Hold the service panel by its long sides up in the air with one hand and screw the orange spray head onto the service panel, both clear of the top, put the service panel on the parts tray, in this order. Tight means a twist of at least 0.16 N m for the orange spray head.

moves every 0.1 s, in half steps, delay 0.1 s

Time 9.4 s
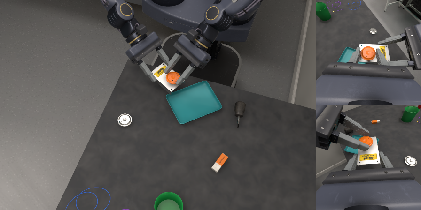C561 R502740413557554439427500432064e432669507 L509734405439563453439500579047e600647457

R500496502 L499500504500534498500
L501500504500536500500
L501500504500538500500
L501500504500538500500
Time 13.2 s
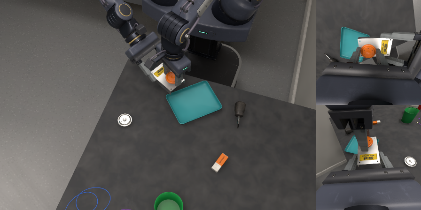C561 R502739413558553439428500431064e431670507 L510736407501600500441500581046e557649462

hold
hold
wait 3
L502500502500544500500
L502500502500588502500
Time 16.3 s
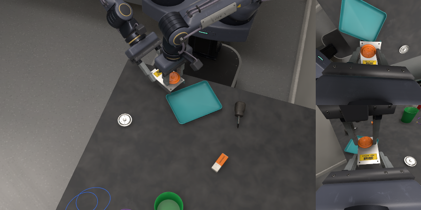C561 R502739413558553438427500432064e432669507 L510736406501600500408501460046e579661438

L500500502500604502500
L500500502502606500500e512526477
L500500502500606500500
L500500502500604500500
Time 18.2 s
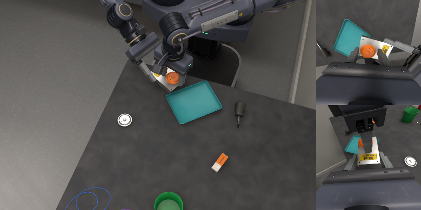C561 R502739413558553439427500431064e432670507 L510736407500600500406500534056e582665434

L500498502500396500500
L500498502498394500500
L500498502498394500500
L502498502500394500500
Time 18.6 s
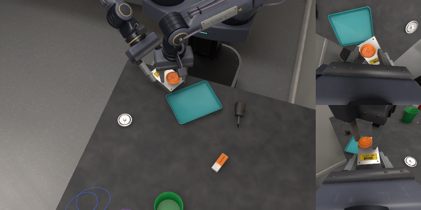C561 R502739413558553439427500431064e432670507 L510736407500600500410500457056e580661438

L502498502500394500500
L502500502500394500500e488490511
L500498502500394500500
L500498502500396500500
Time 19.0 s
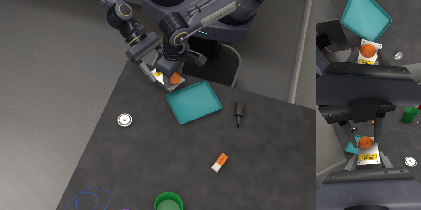C561 R502739413558553439427500431064e432670507 L510736407500600500458500409056e578658441

L500498502500396500500
L502500502500396500500
L502498500500394500500
L500498502500394500500
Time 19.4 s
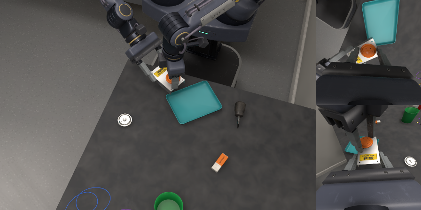C561 R502739413558553439427500431064e432670507 L510736406500600500544500410056e574655445

L500498502500398500500
L502498502498396500500
L502498502498394500500
L502498502500392500500
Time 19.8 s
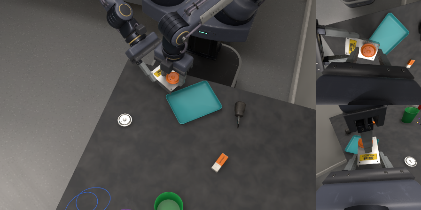C561 R502739413558553439427500431064e432670507 L510736407500600500591500458056e571652449

L500500502500394500500e484496510
L500500502500396500500
L502500502500396500500
L502498502500392500500
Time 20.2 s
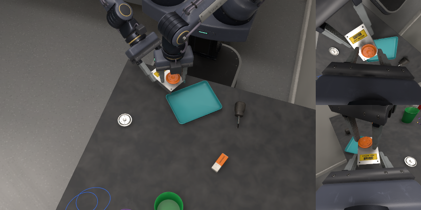C561 R502739413558553439427500431064e432670507 L510736407501600500593499537056e567651452

L500498502500396500500
L500498502498396500500
L502498502498396500500
L502498502500396500500
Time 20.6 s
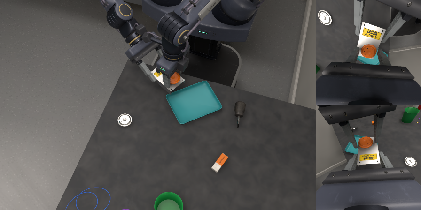C561 R502739413558553439427500431064e432670507 L510736407500600500540500592056e563649457

L502498502500396500500
L500498500498396500500
L500500502498396500500
L502500502500402500460
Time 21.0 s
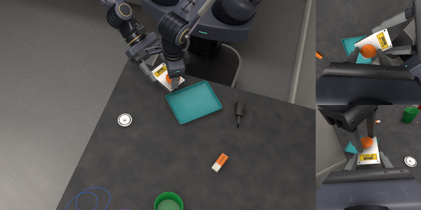C561 R502739413558553439427500431064e432670507 L510736407500600500454500589056e558649461

L502498502500438500460
L502498502500476500460e484502512
hold
L500498502500500500460
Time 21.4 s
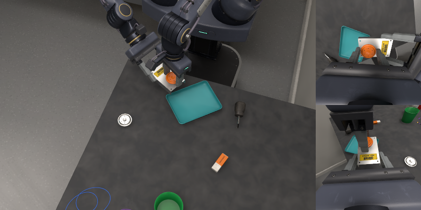C561 R502739413558553439427500431064e432670507 L510736407500600500438500579047e555649464

L500498502500500500490
L502500502500502500490
L502500502500502500490
hold
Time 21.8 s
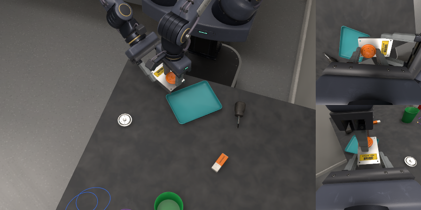C561 R502739413558554439427500431064e432670507 L510736407500600500439500579046e555649464

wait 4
L500498502500544500500
L500500502500590500500
L502500502500608500500
L502500502500612500500
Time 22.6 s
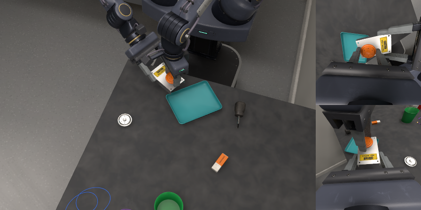C561 R502739413558553439427500431064e432670507 L510736407501600500477500597046e558649461

L502498500500610500500
L502500500500610502500
L502500500500608502500
L502500500500610500500
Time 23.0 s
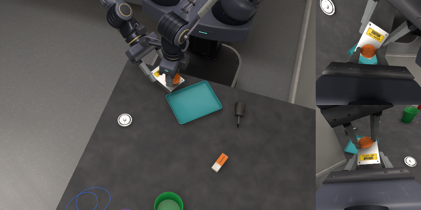C561 R502739413558554439427500431064e432669507 L510736407500600500556499583046e563649457

L502498500500608500500
L502498500500606500500
L502498500500610500500
L502500500500608500500
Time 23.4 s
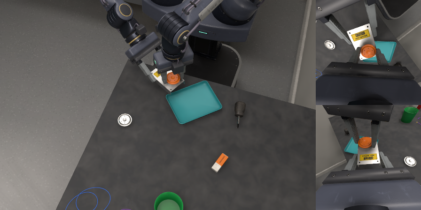C561 R502739412558554438427500432064e432669507 L510736407501600500600499506046e567651453

L502500500500610502500
L500500500500608502500
L500498500500612500500
L500500502500608500500
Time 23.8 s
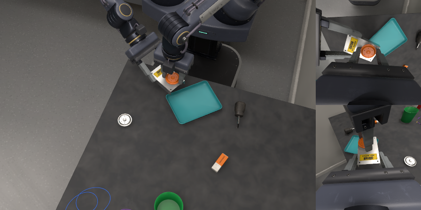C561 R501739412557554438427500432064e432669507 L510736407500600500579500438046e571653449

L500500502500610500500
L500500502500610500500
L500500500500608502500e517518476
L500500502500610502500
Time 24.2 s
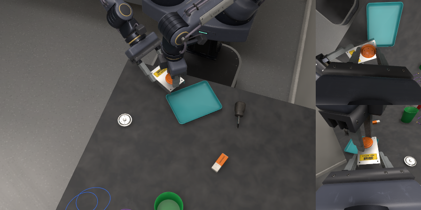C561 R501739413558554438427500432064e432669507 L510736407501600500499500400046e575656444

L500500502500612500500
L498500502500610500500
L498500502500608500500
L500500502500608500500
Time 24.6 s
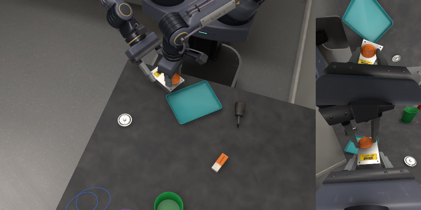C561 R501739413558554438427500432064e432669507 L510736406501600500433500426046e578659440

L500500502500610500500
L500500502500612500500
L500500502502610500500
L500500502502608500500e513526475
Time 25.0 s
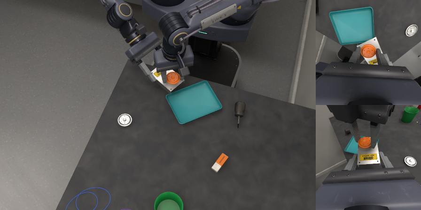C561 R502739413558553439427500431064e432670507 L510736406501600500400501499046e580662437

L500500502500610500500
L500500502500604500510
L500500502500566500500
L500500502500524500500
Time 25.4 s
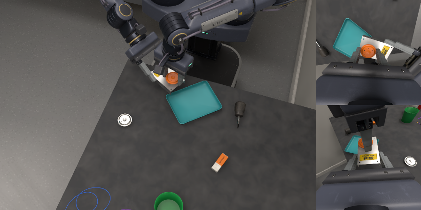C561 R502739413558553439427500431064e432670507 L510736407500600500427500568046e582666433

hold
hold
hold
hold
L502498502500454500500
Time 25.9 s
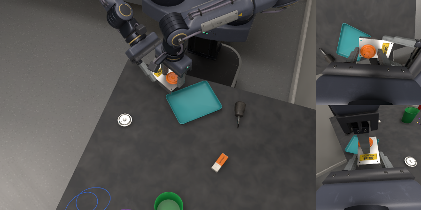C561 R502739413558553439427500431064e432670507 L510737407501600500428500569056e582666433

L502498502500410500500
L500498502500394500500
L500498502498392500500
L500498502498392500500
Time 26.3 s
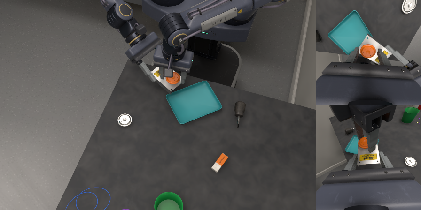C561 R502739413558553439427500431064e432670507 L510737406500600500400500507056e580662437

L502498502500390500500
L502498502500394500500
L502498502500394500500
L500498502500394500500e488490513
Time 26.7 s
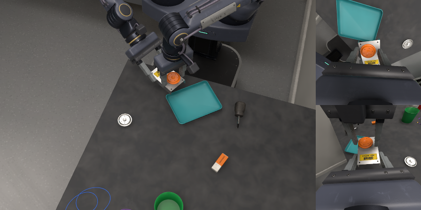C561 R502739413558553439427500431064e432670507 L510737407500600500433500426056e578658441

L500498500498392500500
L502498502500390500500
L501498504500392500500
L500500502500394500500
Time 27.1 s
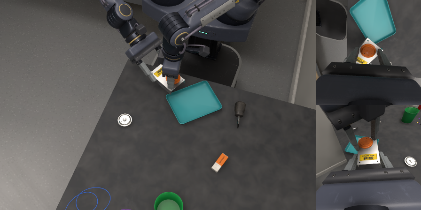C561 R502739413558553439427500431064e432670507 L510737407500600500509500400056e575656444

L502500502500394500500
L502498500500394500500
L500498502498392500500
L500498502498392500500
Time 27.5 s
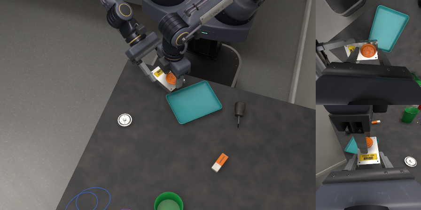C561 R502739413558553439427500431064e432670507 L510737406500600500571500430056e571653448

L502498502500392500500
L502498502500392500500
L500498502500392500500e484496512
L500498502500394500500
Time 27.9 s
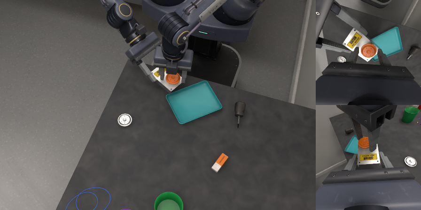C561 R502739413558553439427500431064e432670507 L510736407501600500599499513056e568651452

L502500502500390500500
L500500502500392500500
L502498502498394500500
L502498500498394500500
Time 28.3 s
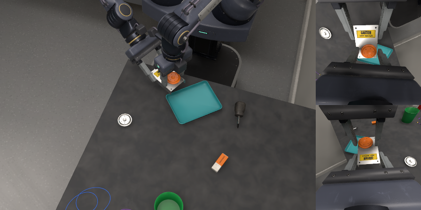C561 R502739413558553439427500431064e432670507 L510737407501600500566499575056e563650456

L502498502500392500500
L500498502500392500500
L500498502498398500460
L502500502498438500460
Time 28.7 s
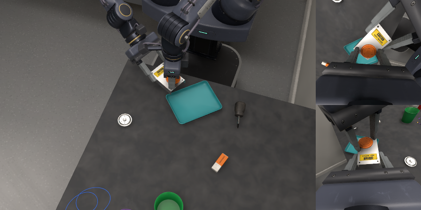C561 R502739413558553439427500431064e432670507 L510736407500600500493500600056e558649461

L502500502500476500460
hold
hold
L502498502500500500490
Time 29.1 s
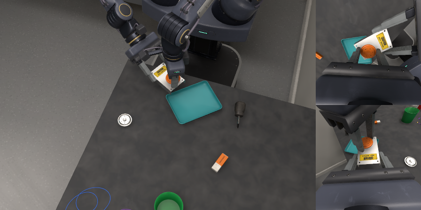C561 R502739413558553439427500431064e432670507 L510737407501600500482500598047e558649461

L502498502500500500490
L502498502500500500490
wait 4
L502498500500544500500
L502498500500590500500
L502498500500606500500
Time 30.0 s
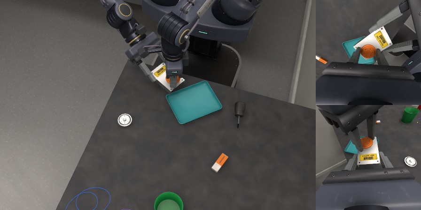C561 R502739413558553438427500431064e432670507 L510737407501600500525500597046e560649459

L502498502500606502500
L502498502500606502500
L502498500500606500500
L502498500500608500500
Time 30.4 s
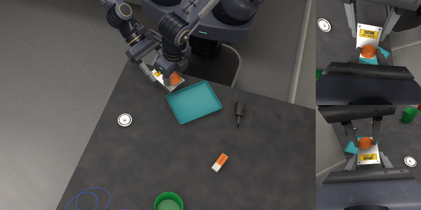C561 R502739413558553438427500432064e432670507 L510737407501600500581499558046e564650455

L502498500500608500500
L502498500500606500500
L502498500500608502500
L502498500500606502500e521512475
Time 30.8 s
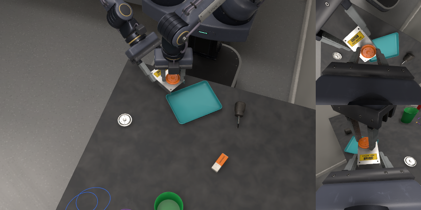C561 R502739412558553438427500432064e432669507 L510737407501600501598499481046e568651451

L500498500500606500500
L500498500500608500500
L500498500500608502500
L500498500500606502500
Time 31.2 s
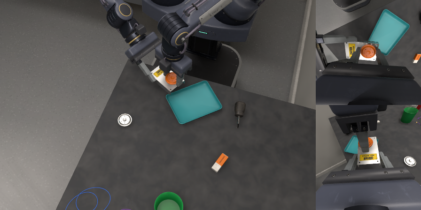C561 R501739413558553438427500432064e432669507 L510737407501600500556500417046e572654447

L500498500500608502500
L500498502500606502500
L500498502500606502500
L498498502500608500500
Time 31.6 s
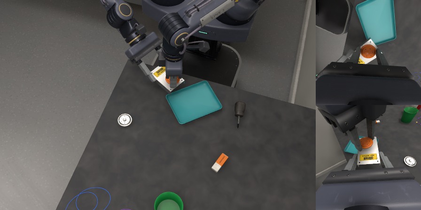C561 R502739413558554438427500432064e432669507 L510737407501600500478500402046e576656443

L498498502500606500500
L498500502500610502500
L500500502500606502500e515522476
L500498502500606500500
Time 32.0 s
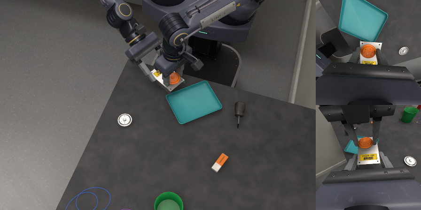C561 R502739413558553438427500432064e432670507 L510737406500600500410500456047e579660439

L500498502500606500500
L500498502500608500500
L500500502500604500500
L500500502500592500500
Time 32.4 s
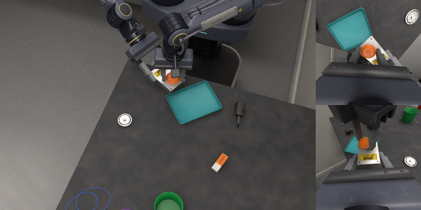C561 R502739413558553438427500431064e432670507 L510737406501600500406501533047e581663436

L500500502500576500500
L500498502500560500500
L500498502500548500500
L501500504500536500500
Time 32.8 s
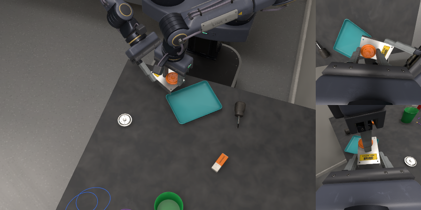C561 R502739413558553438427500432064e432669507 L510737406500600500425501566047e582666434

L502500502500524500500
L502498502500514500500
hold
hold
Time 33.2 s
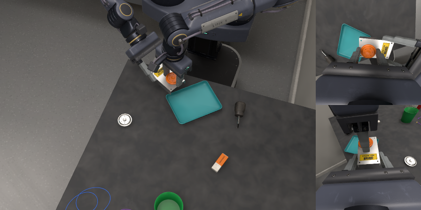C561 R502739413558553438427500432064e432669507 L510737406500600500432500573046e582666433

L500500502500502500515
hold
hold
hold
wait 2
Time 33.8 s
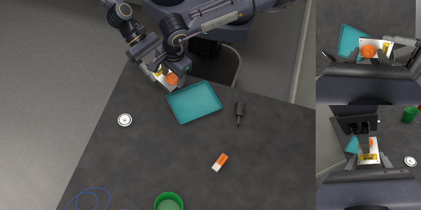C561 R502739413558553439427500431064e432670507 L510737406500600500432500574061e582666433

L502498502
L502494502
L500486502500496500500
L500468502500490500500
L504452501498486502500
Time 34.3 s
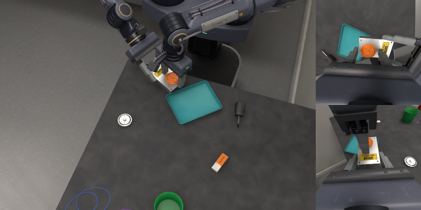C561 R502739413558553439427500431064e432670507 L510734406501600500430500572061e582665434

R502498502 L514452499496480509500
R504498501 L526462497491476516500
R510500498500504500500 L534474495488474523500e567472529
R517500494500508500500 L534482495487476525500e570474532
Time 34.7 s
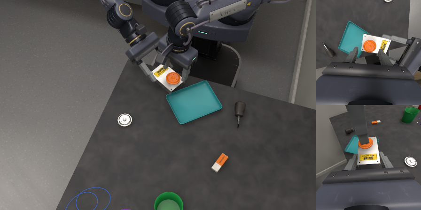C561 R502739412558553439427500431064e432669506 L513726406492600495421497561061e592659440

R530502490500512500500 L535488493486476523500
R538504486500516500500 L536488495486476523500
R549506481500520500500 L538486494486478523500
R557506478498524500500 L538486494487478525500
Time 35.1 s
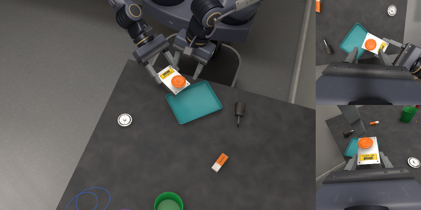C561 R509740409551554433420501439064e440666499 L521724404476596482412487546061e606653450

R558506476498526502500 L536486495487478525500
R557510478500526502500e583476448 L535486493486478523500
R549522481500522500500e570494446 L537484492486476523500
R540536485500518500500e548518445 L538486494486476523500
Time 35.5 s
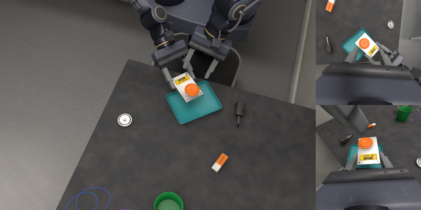C561 R521743404538554425411500455064e455662488 L529721402464588468409475533061e613647464

R525542491e521532453 L538484494485476524500
R508540498e499536467 L538484494485478524500
R498532502500500498500e491530477 L538484494487478525500
R499520504e493522485 L538484494487478525500
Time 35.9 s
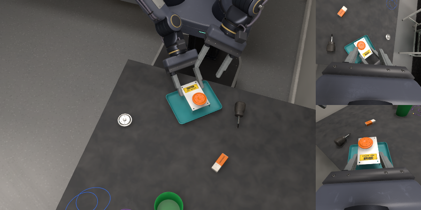C561 R526753402533554423408500461064e458669480 L538717400455574450411459519061e615642480

R498510502e494514493 L538484494486478523500
L538484494486478523500
R500498502498500500500 L532486495488480519500
L526488497491484514500
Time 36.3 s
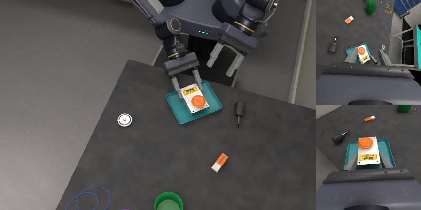C561 R525754402533554423408500461064e457670479 L545715399453562437416446510061e612639491

L516492499496492509500
L506496501
hold
hold
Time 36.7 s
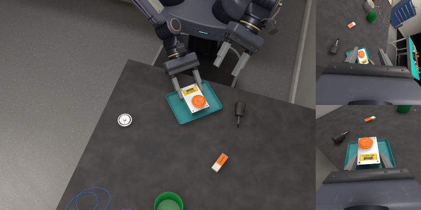C561 R526754402533554422408500461064e457670479 L547714398453557433419442508061e612638493

R498510502
R498522500498500502500
R498520500
R498508502498502502500
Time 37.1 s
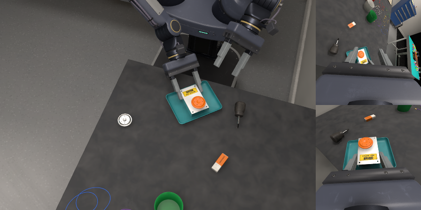C561 R525757402532554422408499461064e456673477 L547714398453558433419442508061e612639493

hold
R500502502
R500502502
hold
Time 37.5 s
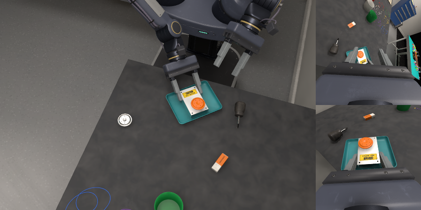C561 R525758402531554422408498462064e457673476 L547714398453558433419442508061e612639492

R500498502
hold
hold
hold
R500498502500500500511
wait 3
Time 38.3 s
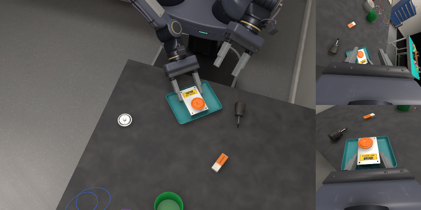C561 R525758402531554422408498462075e457673476 L547714398453558433419442508061e612639493

hold
R497482507
R495462513
R490436529
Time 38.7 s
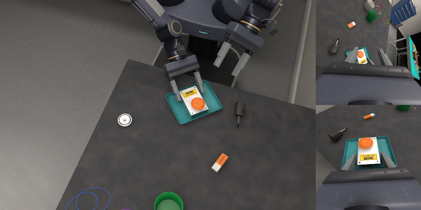C561 R525754403531554422408498462075e457670479 L547714398453558433419442508061e612639493

R483420544
R477414558
R473418567
R474432563
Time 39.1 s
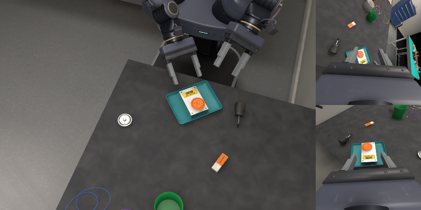C561 R520737415531553421408498462075e456654498 L547714398453558433419442508061e612639492

R480446551
R488468531
hold
R498498502
